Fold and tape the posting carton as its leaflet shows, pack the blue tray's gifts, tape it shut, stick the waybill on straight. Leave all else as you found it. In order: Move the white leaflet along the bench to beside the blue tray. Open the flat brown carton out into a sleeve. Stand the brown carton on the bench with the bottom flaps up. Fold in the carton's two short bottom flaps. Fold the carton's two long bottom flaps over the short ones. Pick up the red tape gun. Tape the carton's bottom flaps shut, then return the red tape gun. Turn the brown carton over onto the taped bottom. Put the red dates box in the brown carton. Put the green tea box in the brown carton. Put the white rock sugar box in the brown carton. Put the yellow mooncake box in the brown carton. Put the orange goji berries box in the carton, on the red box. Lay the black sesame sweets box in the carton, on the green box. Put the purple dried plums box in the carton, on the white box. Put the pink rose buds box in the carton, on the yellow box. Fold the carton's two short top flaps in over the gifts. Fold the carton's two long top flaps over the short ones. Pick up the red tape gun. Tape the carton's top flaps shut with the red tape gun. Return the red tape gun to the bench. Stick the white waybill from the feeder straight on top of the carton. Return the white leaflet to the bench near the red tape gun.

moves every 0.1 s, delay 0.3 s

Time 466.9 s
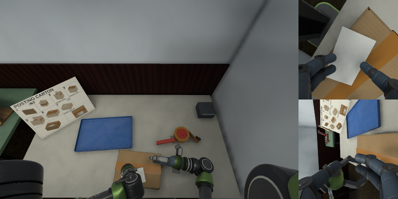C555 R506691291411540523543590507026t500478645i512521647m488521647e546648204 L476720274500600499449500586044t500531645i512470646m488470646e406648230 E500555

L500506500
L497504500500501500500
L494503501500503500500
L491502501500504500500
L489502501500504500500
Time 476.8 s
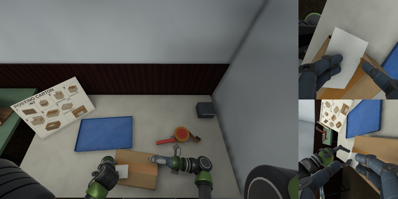C555 R505693291413542524547585522026t500478645i512521647m488521647e548649205 L450721284501600500459500591033t500531645i512482646m488480646e419639195 E500555

R499513495534487489500 Lt500487495i500513496m500513496
R500512495534486490500 L500503500t500484494i500512495m500512495
R501512495533485490500 L500505500t500490497i500506498m500506498
R503511496533484491500 L500507500t500507504i500489503m500490503
R505511496533484491500 L500507500
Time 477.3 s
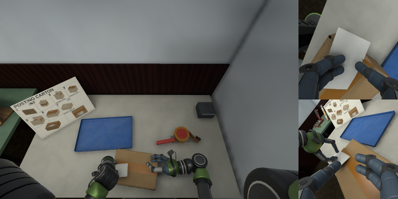C555 R502700289415543531551547572026t500478645i512521647m488521647e552650206 L450721284501600500459500591008t500515642i512491644m488490644e419639195 E500555

R506511495533483492500 L500508500i500490503m500490503
R507510495532482492500 L502507500m500494502
R508510495531480493500 L507505498
R509509495531480493500 L513502495500499500500i500499501
R509510495531479493500 L518502493
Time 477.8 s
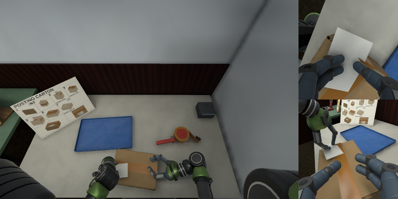C555 R504704287413539532535501594026t500478645i512521647m488521647e552650207 L450724284501600500459500591018t500518645i512484646m488484646e420640195 E500555

R510510496530478494500 L520502493500498500500
R512510496529477494500 L521502493499498500500m500497501
R514510497529476495500 L522502493499498500500t500499501
R515509497529475495500 L522502493499498499500i500498501m500497501
R515510497528474495500 L522502493499497499500
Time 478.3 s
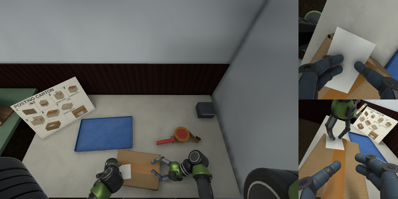C555 R508709285409534521503453588026t500478645i512521647m488521647e552651208 L455725282500600500458500591020t500520645i512483646m488483646e411641203 E500555

R516511498527474495500 L521502493
R517512499526473496500 L521502493499497500500i500498500
R518512499526473497500 L521503493500497500500t500502500i500498500
R519513500525472497500 L521503494500496500500m500499500
R520515500525471497500 L522502495499496500500
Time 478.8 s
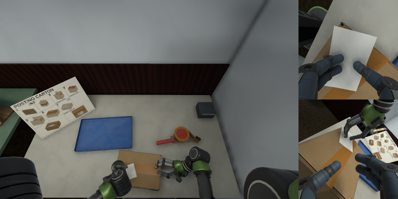C555 R515714283407537498467420550026t500478645i512521647m488521647e552652212 L465725279500600500454500589018t500517645i512483647m488482647e404645218 E500555

R521515500523471497500 L522502495499496499500t500501501m500498501
R519514501520475498500 L523502496499496499500
R516512501516480499500 L522502496499496500500
R510508500510487499500 L522503496499496500500
R505504499 L522503496499496499500
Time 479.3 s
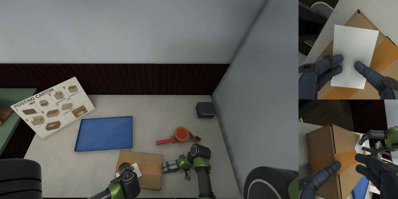C555 R523721282415546474453412498026t500478645i512521647m488521647e551653216 L474725276500600501449500586020t500520645i512483646m488482646e407648228 E500555

L522503496499496499500t500499500
L523503497499496499500m500499500
L523503498499496499500t500497499
L522503498499496499500t500497499
L522503498499496499500t500496499
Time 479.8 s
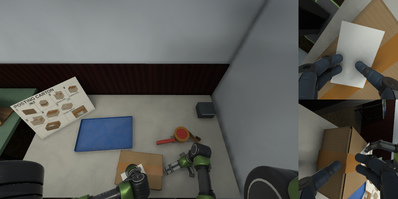C555 R527724282420550467454413481026t500478645i512521647m488521647e551654216 L483725275500600501443499582023t500522646i512482646m488482647e414652234 E500555

L522503498499495499500t500498500m500501500
L522502498499495499500t500495498i500503499m500503499
L523502499499495499500t500492498i500505499m500505499
L523502499499495500500t500493498
L521502499500495500500
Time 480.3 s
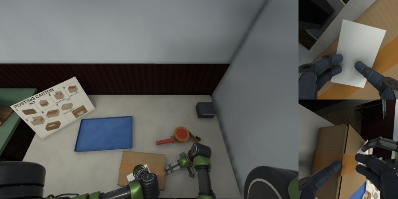C555 R527723282420550467454413481026t500478645i512521647m488521647e551654216 L492725274500600500437500578022t500521645i512482646m488482646e422655238 E500555

L514501499
Lt500499500i500499500m500498500
Lt500502501i500497501m500497501
hold
R500500500 Lt500503501i500496501m500497501
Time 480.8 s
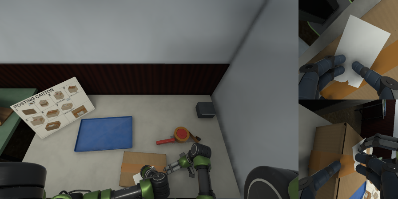C555 R527723282420550467454413481026t500478645i512521647m488521647e551654216 L500725274500600500432500574010t500515644i512487645m488487645e429657240 E500555

Lt500503501m500497501
L500499500500500499500t500504501
L499497499500500498500i500497501m500497501
L498495499501500498500
L498494499501500497500
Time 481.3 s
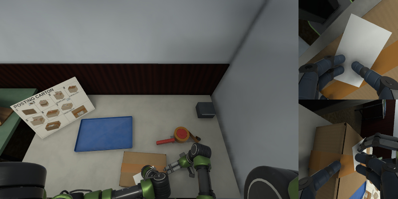C555 R527724282420550467454413481026t500478645i512521647m488521647e551654216 L500725274500600500432500574012t500515644i512486645m488486645e429657240 E500555

L497493499502500496500t500504502i500499501m500498501
L497493499502500495500t500502501
L497492498503500494500m500499500
L496492498503500493500
L497491498504500492500
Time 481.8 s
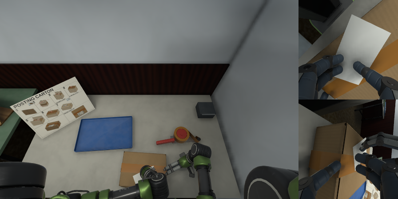C555 R527723282420550467454413481026t500478645i512521647m488521647e551654216 L500723274504600501432502574018t500518645i512483646m488483646e426656240 E500555

L496491498504500492500
L497491498504500491500
L496492498504500492500
L497494499
L499497499
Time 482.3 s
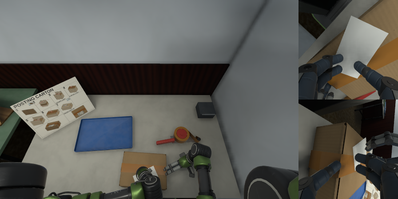C555 R527723282420550467454413481026t500478645i512521647m488521647e551654216 L499719273515599506433505574020t500519645i512482647m488482646e419654239 E500555

L500499499500500499500
hold
hold
R500501497 L499501501499503504500t500504500i500496500m500496500
R501502495500499500500 L497502502498507507500t500510500i500490500m500490500
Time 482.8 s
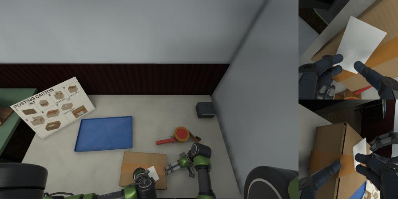C555 R527723282420550467454413481026t500478645i512521647m488521647e551654216 L498717273522597510433508574020t500519645i512482647m488482646e413652238 E500555

R501503493 L496502502497509510500
R501504493501498500500 L495502502497510511500
R501504493 L496503501496510511500
R501504494500498500500 L496504501496510510500
R501504495 L496505501497508509500
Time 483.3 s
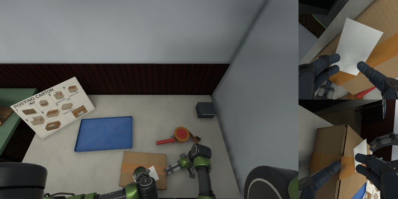C555 R527724280420550466454413481026t500478645i512521647m488521647e551653215 L497718274514599506439504579037t500528646i512474647m488474646e416653238 E500555

R500504496 L497507501498506507500
R499503497 L498510501
R498503498 L499512500
L499512499
R498501500 L500510499
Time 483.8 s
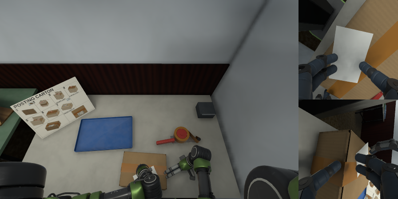C555 R527726278421550465454413480026t500478645i512521647m488521647e550653215 L495720274501600500449501586040t500529645i512472647m488472646e420655238 E500555

L500508500
L500507500
R496500500 L502505500
R492500500 L503504499
R490500501 L505504499
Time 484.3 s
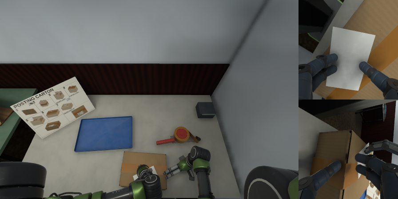C555 R527727278421550464454413480026t500478645i512521647m488521647e551653215 L494725274500600500449501586040t500529645i512472647m488472646e421655238 E500555

R486500501 L505504500i500499500
R485500501 L505504500
R484500500 L505504500i500497501m500498501
R485500500t500501501 L505504499
R485500499t500502501 L505504499t500499501i500497501
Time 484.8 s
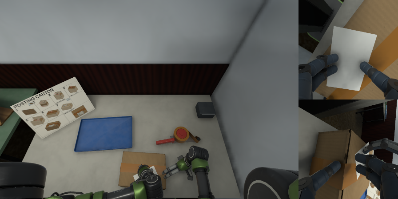C555 R524727279421551465454414480027t500477645i512521647m488521647e552653215 L495725274500600500449500586040t500530645i512474646m488473646e421655239 E500555

R485501499 L505504499t500499501
R485501500 L505504500i500497501m500497501
R484501500t500503500 L506504500t500498500
R485500500 L505504500m500497501
R485500500 L505504499m500497501
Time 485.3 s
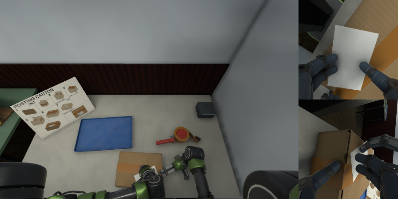C555 R519727279422551465453414480027t500477646i512521647m488521647e555653215 L497725274500600500449500586040t500529646i512472646m488473646e424656240 E500555

R485500500 L505504499m500497501
R485500500 L505504499500501500500
R486500500t500503499 L505504499
R489500500
Rt500504499
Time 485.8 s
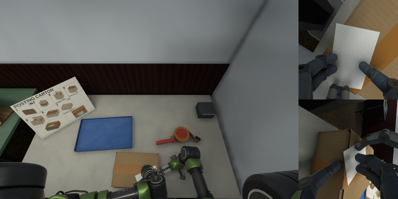C555 R514727279422551465453414480027t500477646i512521647m488521647e558653215 L500725274500600500449500586040t500529645i512472647m488472647e426656240 E500555

L501504500t500499500
Lm500496501
hold
Rt500505500
hold
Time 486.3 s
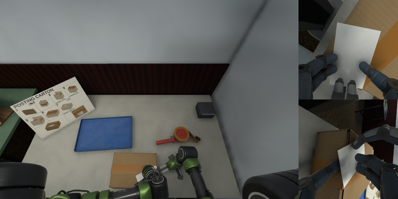C555 R512727279422551465453414480027t500476645i512521647m488521647e559653216 L501725274500600500450500586040t500529646i512472646m488473646e426656241 E500555

R497500500t500506499
R499500500500500501500 Lt500500501
R501499501
R501497502500500500500 Lt500501500
R501495502 Lt500501500
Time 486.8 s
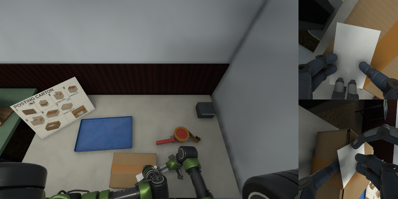C555 R512727279421551465453414480027t500477646i512521647m488521647e559653216 L501725274500600500450500586040t500529645i512472646m488472646e426656240 E500555

R500494502 Lm500497501
R499494502
R497494501501499499500t500501500 Lt500501500
R496495501t500500501
R495496501502499499500t500501500 Lt500502500
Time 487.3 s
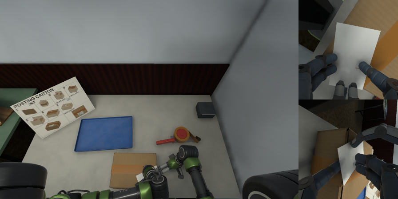C555 R513725280422551465453414480023t500481645i512521647m488521647e559653216 L501725274500600500450500586040t500528645i512472647m488472646e427656240 E500555

R496497501t500501499
R496498501501500500500
Lt500501501
Lm500496502
Rt500504499 Li500498501
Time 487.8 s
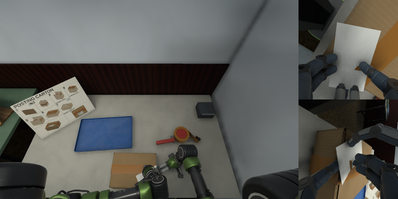C555 R512724280423553465452415478027t500477646i512521647m488521647e560653216 L501725274500600500450500586040t500529645i512472646m488472646e426656241 E500555

Rt500506499i500496500m500496500
Rt500506500i500495500m500495500
Ri500495500m500495500
Ri500495500m500495500 Lt500502500
Rt500507499i500495500m500495500 Lm500495501
Rt500508499i500495500m500495500
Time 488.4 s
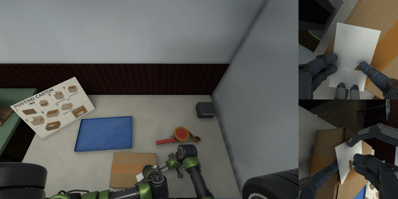C555 R512724280423553465451415478023t500477646i512517647m488517647e560653215 L501725274500600500450500587040t500529646i512472647m488473647e426656241 E500555

Ri500495500m500495500
Rt500508499i500495500m500495500
Rt500509499i500495500m500495500
Ri500494500m500495500
Rt500510498m500496500
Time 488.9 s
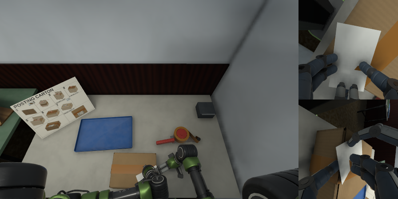C555 R512724280423554465451416478016t500478647i512511647m488511647e560653215 L501725274500600500450500587040t500529645i512472647m488473647e426656240 E500555

Rt500511498
Lm500494502
Rt500511498
Rt500512498 Li500497501
hold
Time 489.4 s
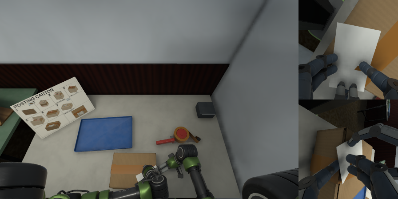C555 R512724281423554465451416478009t500479648i512504647m488505647e560653215 L501725274500600500450500586040t500529645i512472647m488473646e426656240 E500555

Rt500513497
Rt500514497
Rt500514497 Lm500493502
Rt500511496i500498499m500498499
Rt500514494i500495498m500496498 Lt500501501i500497500m500493501
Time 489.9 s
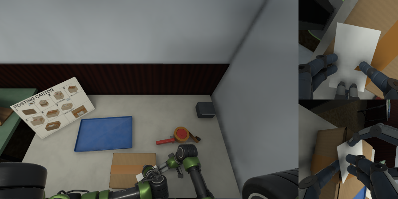C555 R512724281423554465451416478007t500480649i512504647m488505647e560653215 L501725274500600500450500587040t500529645i512472647m488473647e426656240 E500555

Rt500517493i500493497m500493497
Rt500518493i500494497m500494497 Lm500492501
Rt500509496
Rt500509496i500494497m500494498
Rt500510496i500493497 Lm500493502
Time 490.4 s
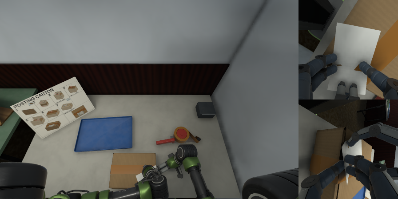C555 R512723281423553465452415478000t500489646i512502646m488502645e560653215 L501725274500600500450500587040t500529646i512471647m488472646e427656240 E500555

hold
Rm500494497 Li500500501
Lt500502500m500492502
hold
L500504499t500504500i500498500m500490502
R499499500 L500501499m500489502
R499497500 L500498499t500505500
R499495500 L499495499m500488502
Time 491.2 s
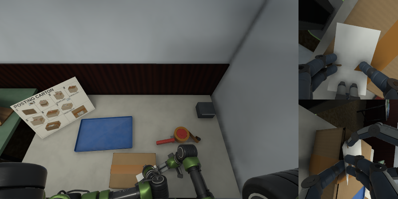C555 R511723281423553465452415478000t500489646i512502646m488502645e560653215 L501725274500600500450500586040t500529645i512471647m488473646e427656240 E500555

R500495500 L497493498t500505501m500488502
R500495500 L493491496t500502500i500501500m500490501
R500495501 L490491494t500498500m500492501
R500495500 L487490494m500503499
R500495499 L485490494m500507499
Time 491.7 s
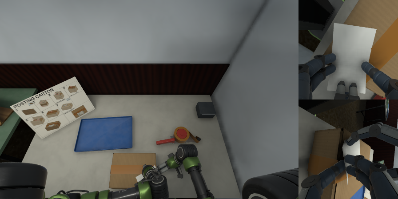C555 R511722280423553465452415478000t500489646i512502646m488502646e560653215 L500723273500600500450500586050t500534646i512469647m488465648e425656240 E500555

R500495499 L482490494
R500495499 L480491494
R500496500 L477491495
R500496500 L476491495
R500495500 L474491496
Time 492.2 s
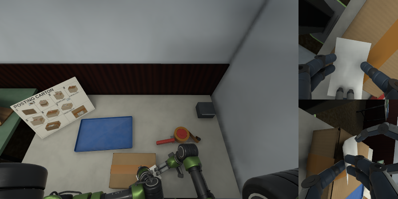C555 R511719280423553465452415478000t500489646i512502646m488502646e560653214 L493718271500600500450500587045t500532646i512470647m488469647e418654239 E500555

R500494499 L473491497500501500500
R500491499499500501500 L473490499500503500500
R500489499499500502500 L473490500500504500500
R500485500499500503500 L472490502500506500500
R500483500499500503500t500509497m500493497 L472491503500508500500
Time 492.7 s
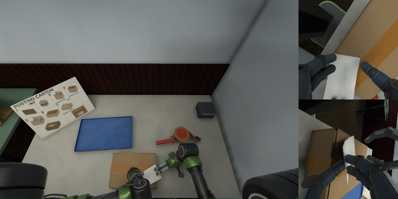C555 R511717280423553465452415478000t500489646i512502646m488502646e561653214 L483714269500600500451500587045t500532646i512470647m488469647e409651237 E500555

R500480499498500503500 L472491504500509500500
R500479499498500503500 L472491504500510500500
R501478500498500504500 L472490504500510500500
R501477500498499504500 L472490504501511500500
R501477500498499504500 L472491505501511500500
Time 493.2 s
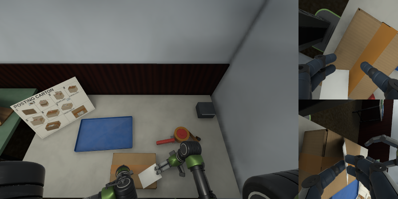C555 R511709280420549464456413480000t500489646i512502646m488502646e560652213 L469710271500600499462501592045t500532646i512470647m488469647e395642227 E500555

R500478500498500504500 L472491505500511500500
R501478500499500504500 L473491505500510500500
R501479499499500504500 L475491504501510500500
R501485499 L482493503
hold
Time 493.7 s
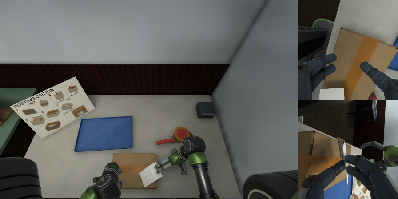C555 R512700281418543462460410482000t500489646i512502646m488502646e559653213 L458706273500600499476501597045t500532646i512470647m488469647e392634211 E500555

hold
hold
hold
hold
hold
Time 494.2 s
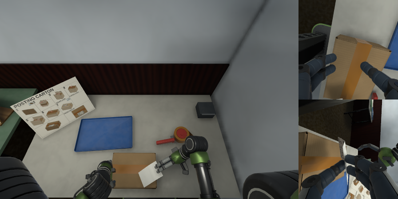C555 R512695281417541462463409483000t500489646i512502646m488502646e557653213 L452704274500600500484500599045t500532646i512470647m488469647e403629191 E500555

hold
R501500499
hold
hold
Ri500492496
